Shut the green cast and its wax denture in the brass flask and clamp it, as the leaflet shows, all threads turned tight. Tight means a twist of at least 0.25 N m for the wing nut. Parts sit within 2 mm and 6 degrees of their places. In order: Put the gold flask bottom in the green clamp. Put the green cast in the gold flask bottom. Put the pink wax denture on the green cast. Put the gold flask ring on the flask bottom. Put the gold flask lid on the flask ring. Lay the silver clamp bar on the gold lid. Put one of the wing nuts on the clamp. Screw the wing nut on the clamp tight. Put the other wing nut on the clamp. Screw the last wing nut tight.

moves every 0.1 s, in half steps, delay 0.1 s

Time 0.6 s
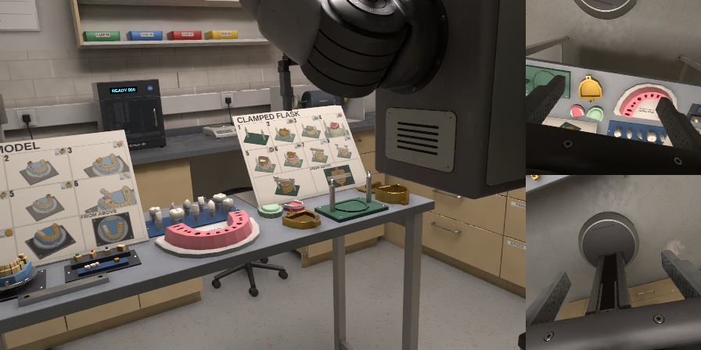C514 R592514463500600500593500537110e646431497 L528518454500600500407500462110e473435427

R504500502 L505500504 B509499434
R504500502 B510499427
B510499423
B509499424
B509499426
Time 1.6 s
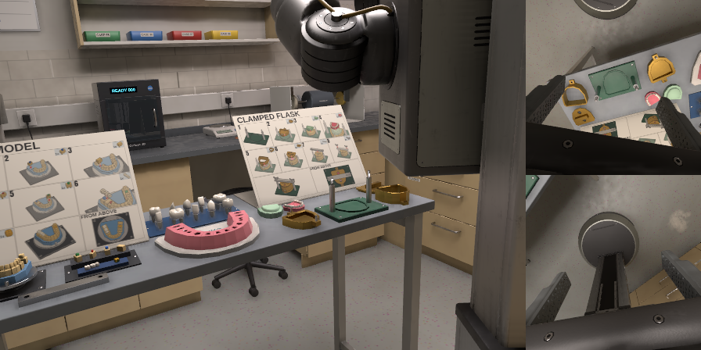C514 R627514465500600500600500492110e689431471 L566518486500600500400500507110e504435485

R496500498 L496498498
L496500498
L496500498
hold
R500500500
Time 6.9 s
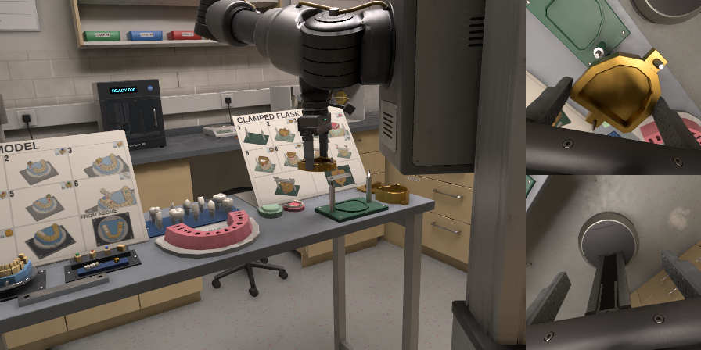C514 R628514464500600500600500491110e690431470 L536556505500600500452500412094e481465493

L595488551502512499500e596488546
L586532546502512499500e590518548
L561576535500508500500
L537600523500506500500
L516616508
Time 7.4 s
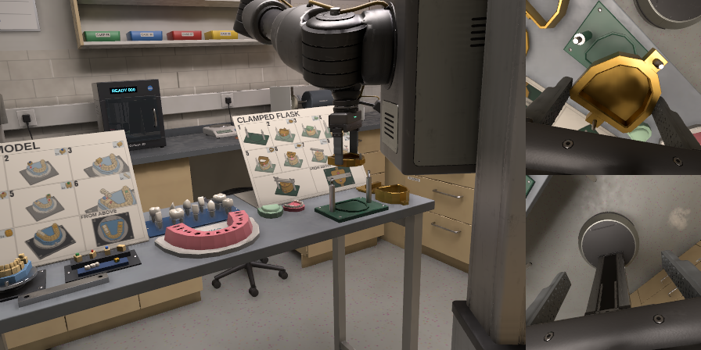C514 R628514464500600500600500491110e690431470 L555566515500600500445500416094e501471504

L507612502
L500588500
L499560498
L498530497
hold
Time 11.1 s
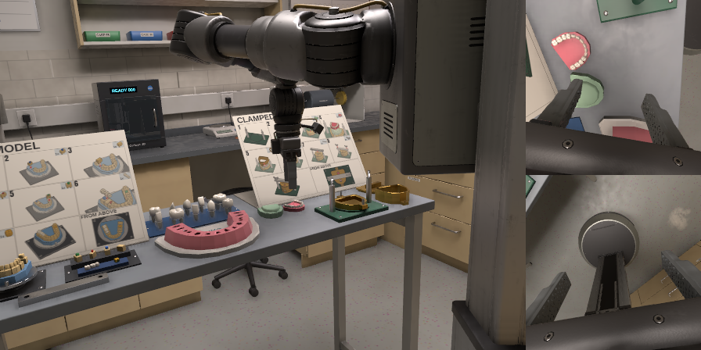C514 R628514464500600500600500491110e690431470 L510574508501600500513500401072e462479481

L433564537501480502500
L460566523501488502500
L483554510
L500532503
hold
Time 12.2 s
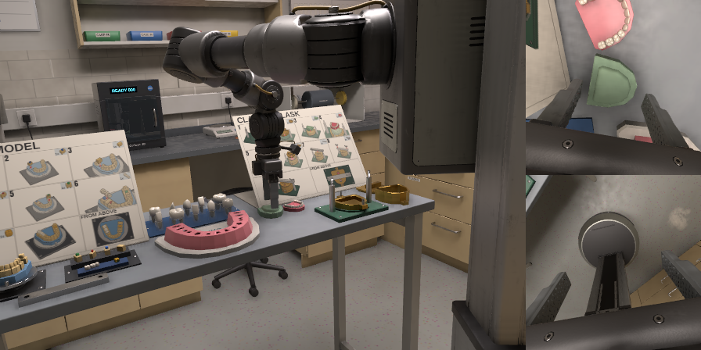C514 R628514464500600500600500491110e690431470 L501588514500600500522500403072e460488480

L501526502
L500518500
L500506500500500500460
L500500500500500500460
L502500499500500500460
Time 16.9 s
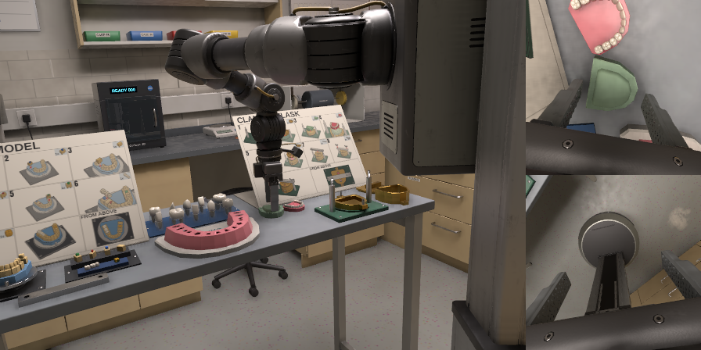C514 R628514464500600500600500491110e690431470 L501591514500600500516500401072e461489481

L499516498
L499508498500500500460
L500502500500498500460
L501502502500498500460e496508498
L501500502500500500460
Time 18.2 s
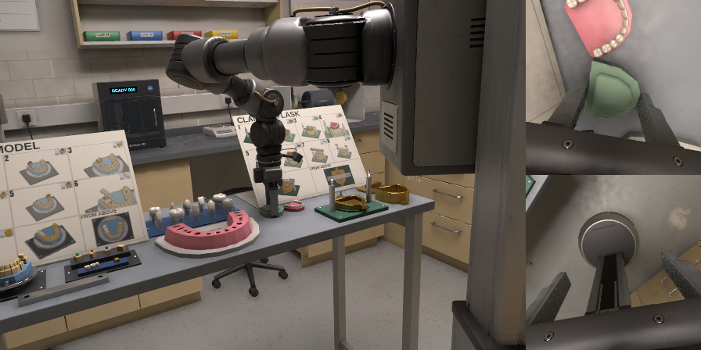C514 R628514464500600500600500491110e690431470 L501592514500600500517500401059e461491481

L524418499500496500500
L543406498500492500500
L567404500501490502500
L582412499498488501500
L594422500498484501500e563434545
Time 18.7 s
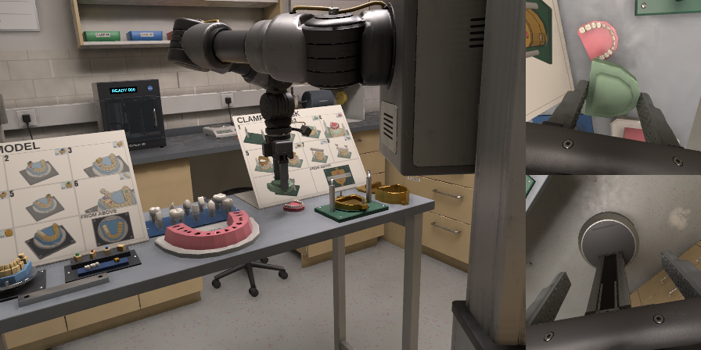C514 R628514464500600500600500491110e690431470 L511573514500600501522501402059e463482482

L599428499500484500500e572426544
L603438498500484500500e581436545
L608448497499482498500e582454544
L613468498499480498500e593470548
L614492500500480500500
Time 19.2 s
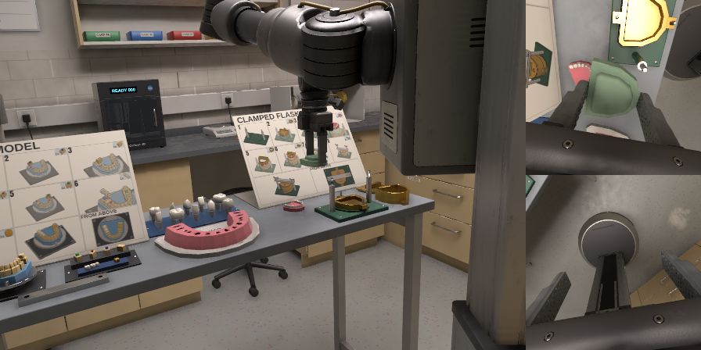C514 R628514464500600500600500491110e690431470 L535558513500600500536500407059e480467493

L602532499500484500500
L580568500500488500500
L552594499499492498500
L527602500
L507588500502498499500
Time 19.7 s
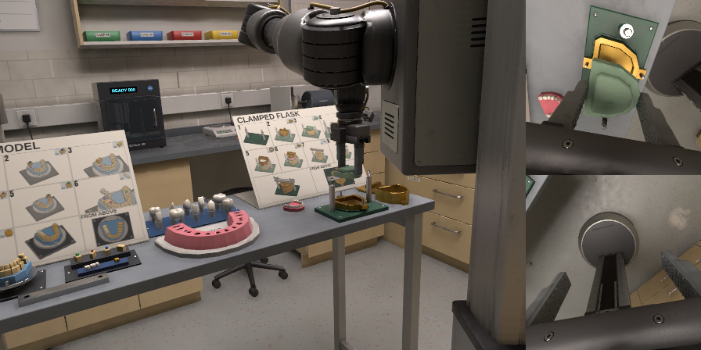C514 R628514464500600500600500491110e690431470 L556573513500600499547499412059e502477506

L500564500
L497532500
hold
hold
hold
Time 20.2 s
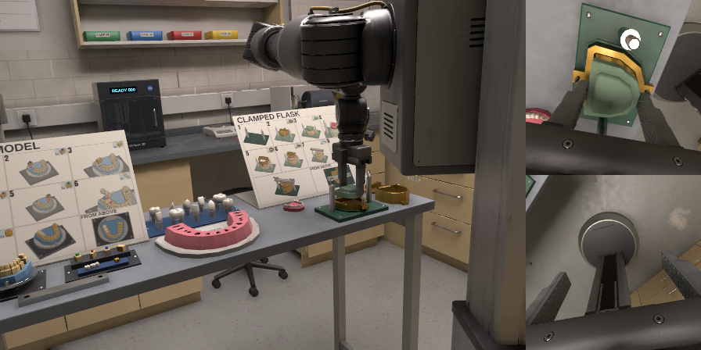C514 R628514464500600500600500491110e690431470 L556582513500600500547500412059e503484507

hold
L500508500
L502514499
L502520499
L502520499
L500522500
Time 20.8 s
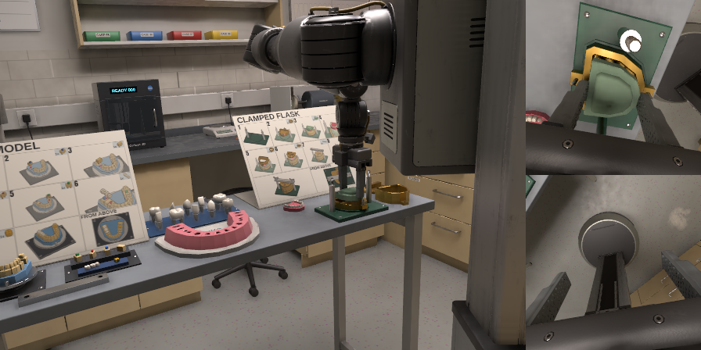C514 R628514464500600500600500491110e690431470 L556585513500600500547500412059e504486507

L500520500500500500510
L499512498500500500505
hold
hold
hold
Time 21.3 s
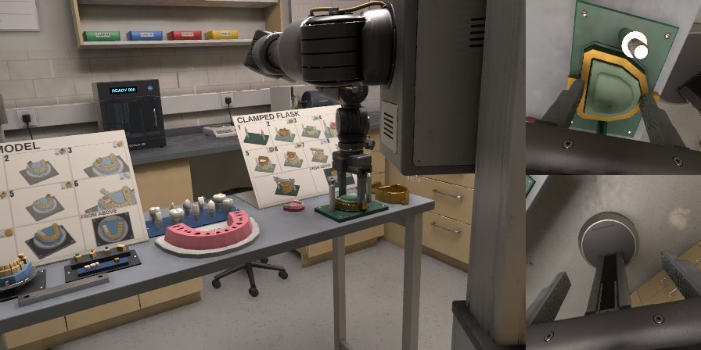C514 R628514464500600500600500491110e690431470 L556588513500600500547500412064e504488507

hold
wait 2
L500476500
L495456504
L477450522500492500500
L451466541500486500500
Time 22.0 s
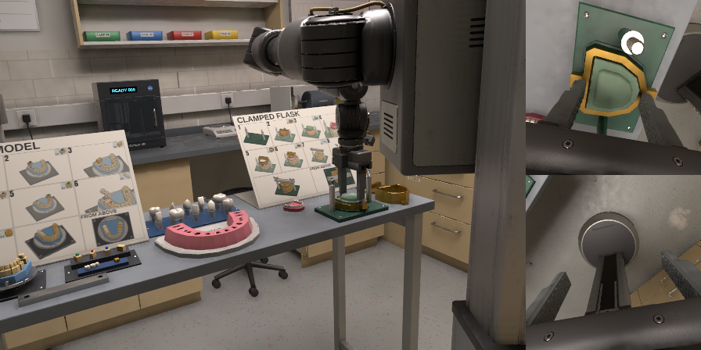C514 R628514464500600500600500491110e690431470 L556582513500600500547500412064e502484506

L430492557500480500500
L415514560500476500500
L406530548500474500500
L399532528500472500500
L399530505500472500500
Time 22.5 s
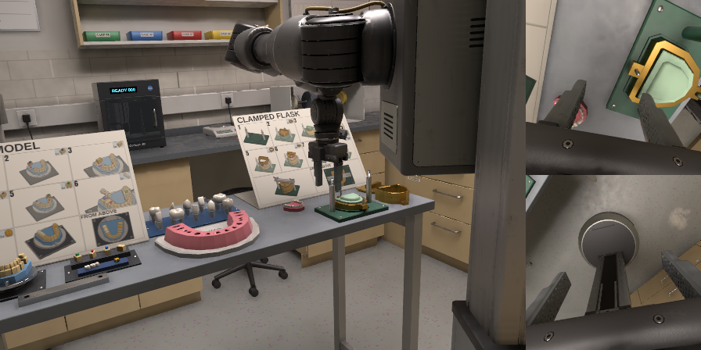C514 R628514464500600500600500491110e690431470 L540582525500600500561500421064e491485502

L404528489500474500500
L424522484501478502500
L446516485501486502500
L474508492500492500500
hold
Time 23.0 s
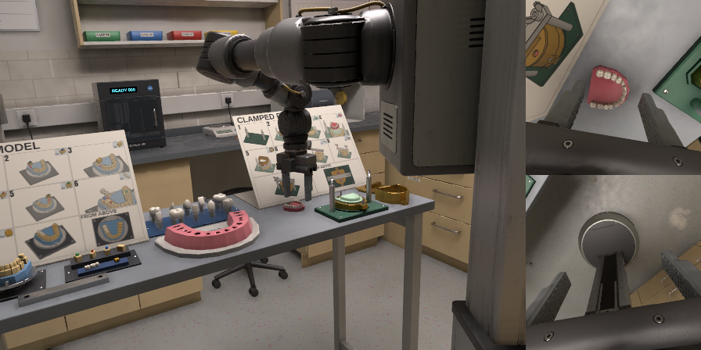C514 R627514464500600500600500491110e690431470 L519589524500600500576500435064e476489494

hold
hold
hold
L500512500501504502500
L502524499501508502500
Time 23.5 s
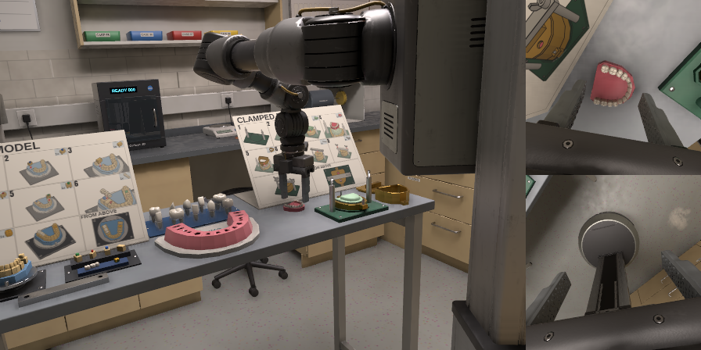C514 R628514464500600500600500491110e690431470 L518589524500600500576500436064e475490493

L502530499
L500528500500502500460
L500520500500500500460
L502510499500500500460
L502502499500500500460
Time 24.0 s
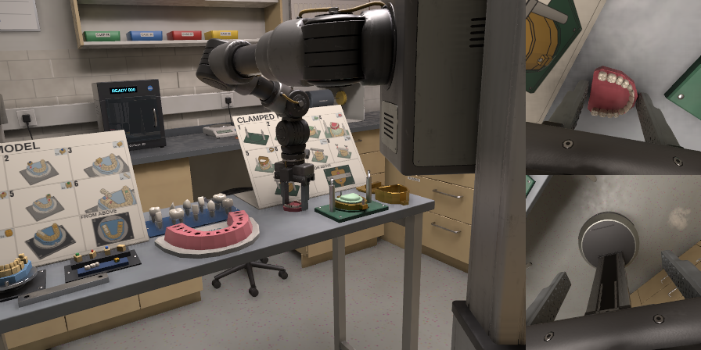C514 R628514464500600500600500491110e690431470 L518595524499600500574500433052e476493494

L502502499500500500490
L500502500500500500490
L500502500500500500490
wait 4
L503480500e500482500
L510458503500502500500e497468500
L533436511502508499500e517454510
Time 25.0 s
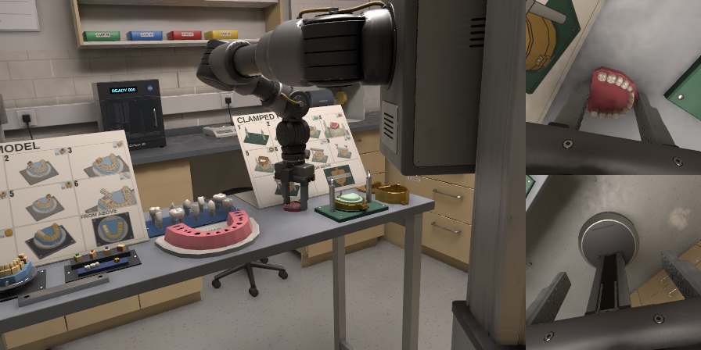C514 R628514464500600500600500491110e690431470 L518594524499600500574500433052e476493494

L559434516500516500500e537458523
L588448517500522500500e562468536
L602472509498526501500e579482543
L606484488498526501500
L603486464500526500500
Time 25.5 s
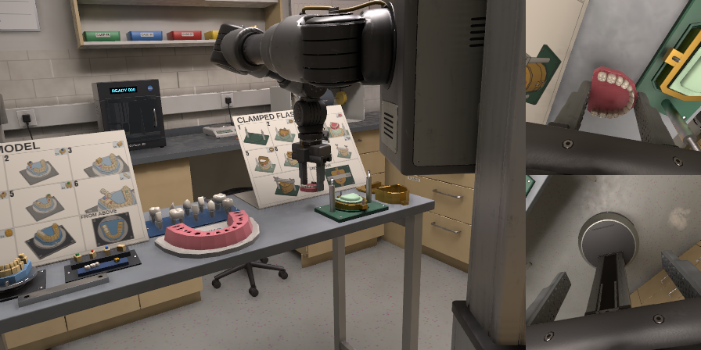C514 R628514464500600500600500491110e690431470 L533582526500600500564501424052e487484500

L590488443500524500500
L577490436500522500500
L555502449499516498500
L536516468499510498500
L516516488
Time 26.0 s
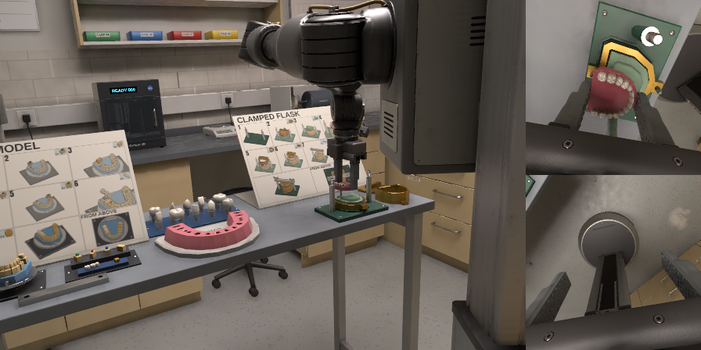C514 R628514464500600500600500491110e690430470 L554579515499600501548501413052e501483506

L505508496
hold
L499500498
hold
L500504500
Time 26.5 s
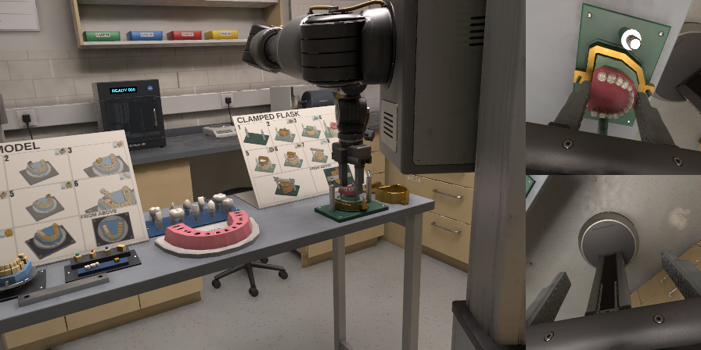C514 R628514464500600500600500491110e690431470 L556581513500600500547500412052e503485507

L500514500
L500522500500502500500
L500524500
L500518500500500500510
L500508500500500500508
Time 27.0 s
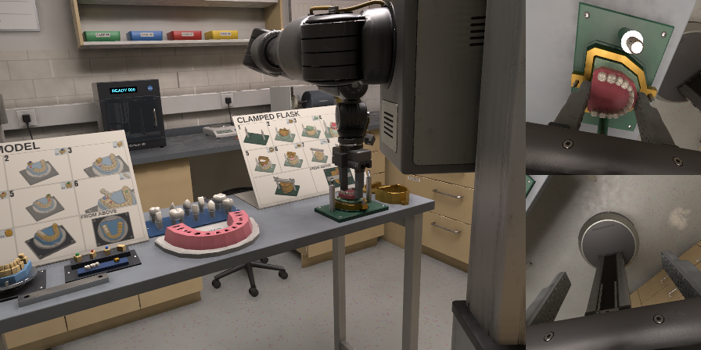C514 R628514464500600500600500491110e690431470 L556586513500600500546500411052e503488507

L500500500
hold
hold
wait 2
L503474500
L511454504
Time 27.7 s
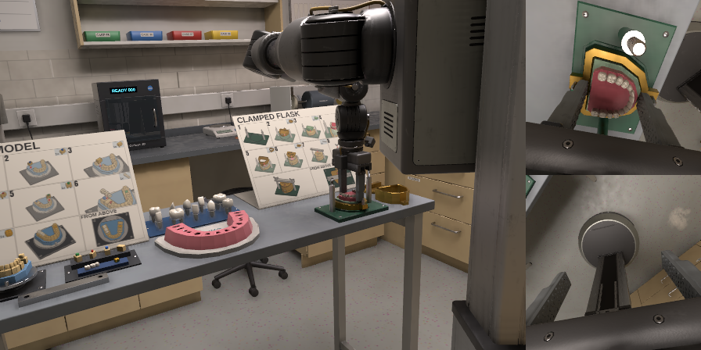C514 R628514464500600500600500491110e690431470 L556586513500600500546500411060e503488507

L541456522500504500500e540462507
L573480538500510500532
L598502552500514500500
L605516557500516500500
L603524555500516500500
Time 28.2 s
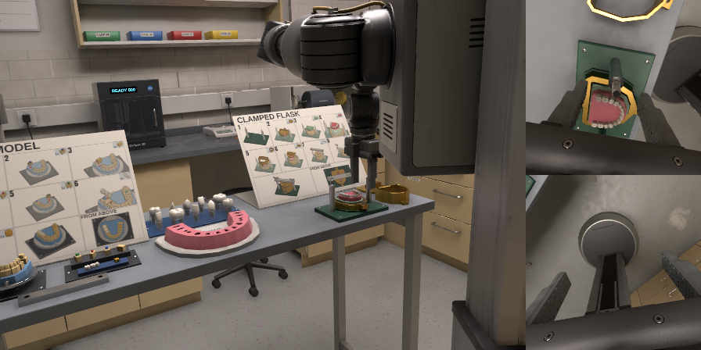C514 R628514464500600500600500491110e690431470 L568579519500600500541500409067e515483509

L598524552500514500500
L584520542502512499500
L564514532503508500500
L533508518503504500500
hold
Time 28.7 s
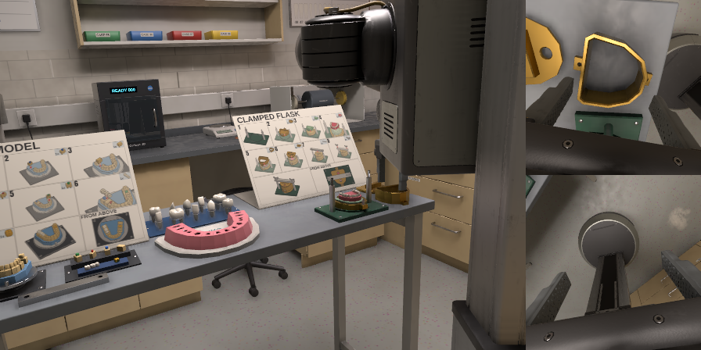C514 R628514464500600500600500491110e690431470 L590584531500600500531500405092e540488510

L498502501
L498500501
hold
hold
L502512499
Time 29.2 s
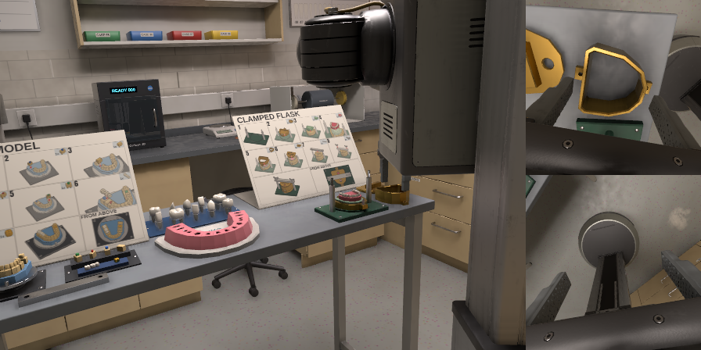C514 R628514464500600500600500491110e690431470 L592585532500600500531500405092e542489510

L502522499
L499530498
L500528500500500500460
L500520500500500500460
L500508500500500500460
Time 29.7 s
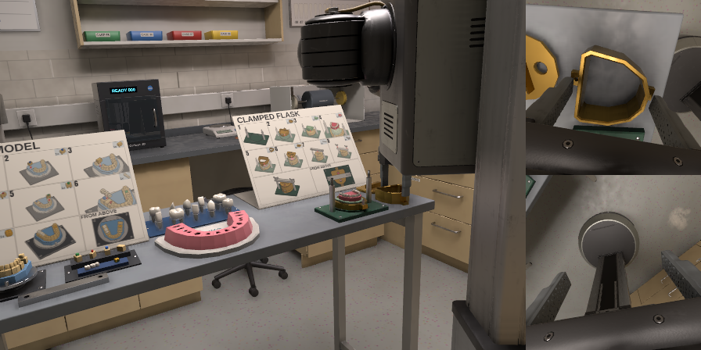C514 R628514464500600500600500491110e690431470 L592590532500600500531500405092e542492510

hold
L500500500500500500460
L500500500500500500490
L500500500500500500490
L500500500500500500490
hold
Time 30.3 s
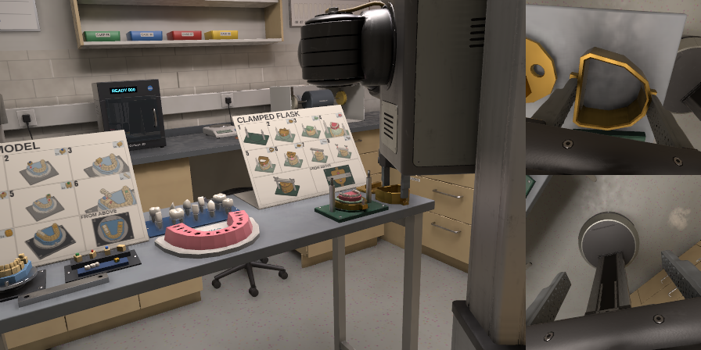C514 R628514464500600500600500491110e690431470 L592591532499600500531500405080e543493510

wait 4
L499478498
L498452497
L493418498
L487394492500498500500
L475386486500496500500
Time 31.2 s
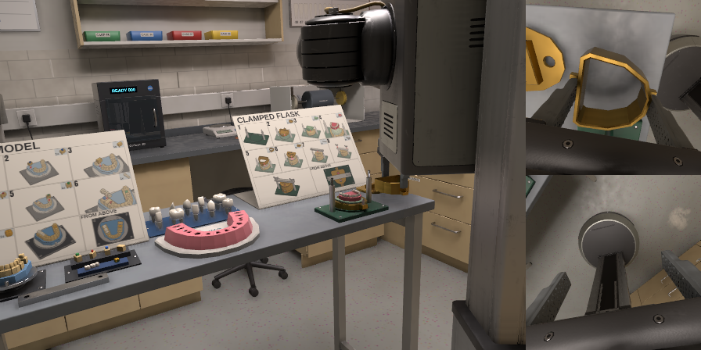C514 R628514465500600500600500491110e690431470 L591578531500600500531500405080e539484510

L464390479500494500500e450416490
L450402473500492500500e441412484
L438410467500492500500e430416480
L423426460500490500500e416434478
L414440454497488500500e409440471
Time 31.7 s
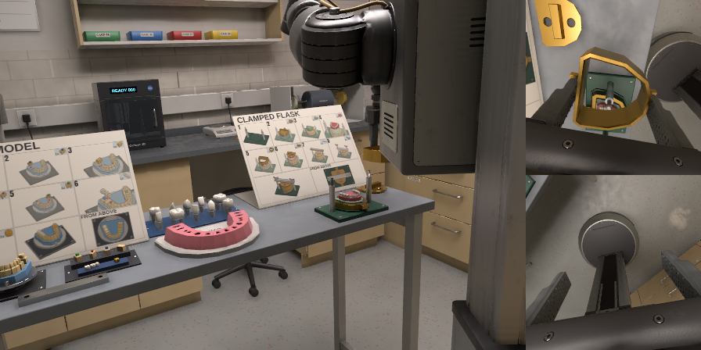C514 R628514464500600500600500491110e690431470 L580557525500600501536501407080e528468508

L406468450497486500500e407454469
L407498449498486501500e411478474
L423542457500488500500e430518490
L447578469500492500500e455554506
L471600484e479580518
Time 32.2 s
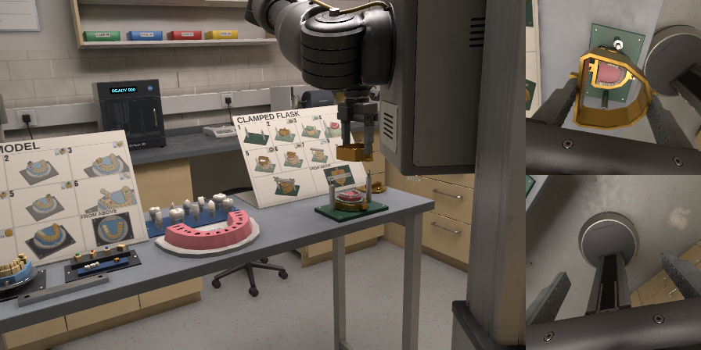C514 R628514464500600500600500491110e690431470 L558559514500600501546500411080e504464503

L487600492e493584520
L496580498e504564515
L498552497e506538508
L499524498
L500506497
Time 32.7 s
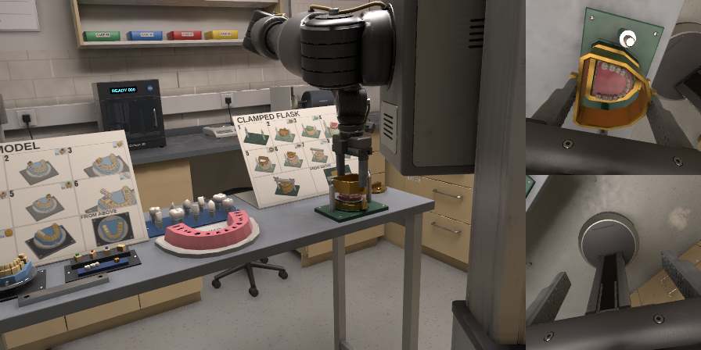C514 R628514464500600500600500491110e690431469 L556577513500600500547500412080e504478506

hold
hold
hold
L500504500
L502512499
L502518499
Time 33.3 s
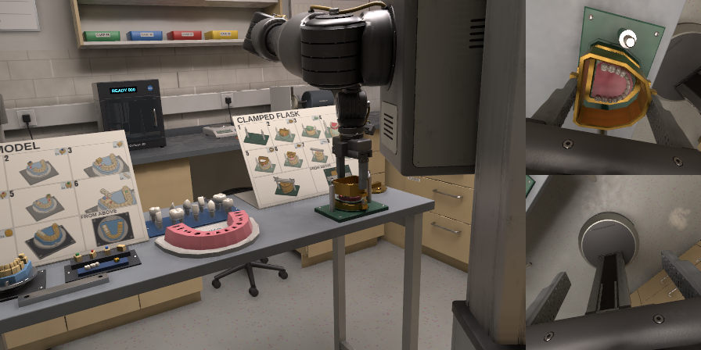C514 R628514464500600500600500491110e690431469 L557578513500600500547500412080e504478506

L500518500
L499518498
L500520500500500500510
L500512500500498500508
hold
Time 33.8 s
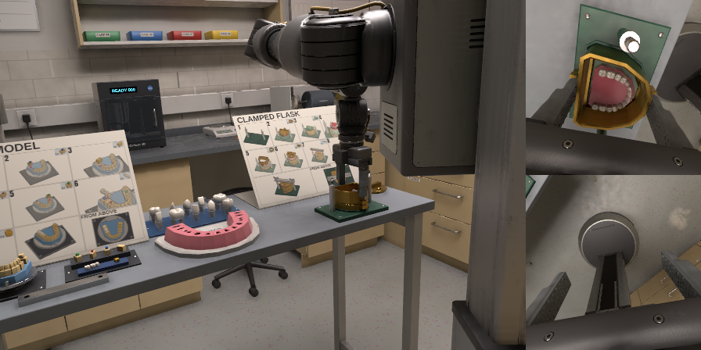C514 R628514464500600500600500491110e690431469 L557583513500600500547500412080e505482507

hold
hold
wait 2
L499478498
L501454502
L509428516
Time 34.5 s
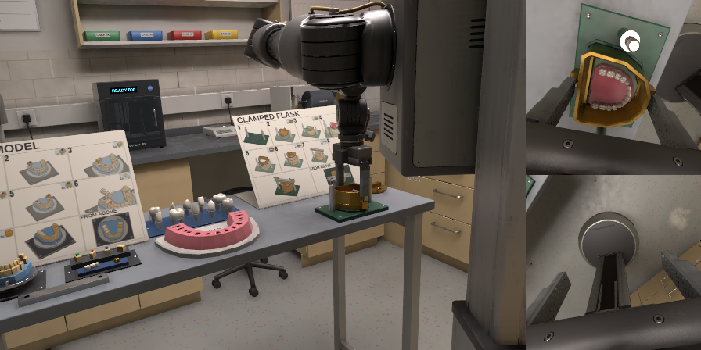C514 R628514464500600500600500491110e690431469 L556579513500600500547500412088e504480506

L521420532500500500460
L536432558498498501460
L547454580498496501460e560466507
L554482592500496500464
L553498595501496502500
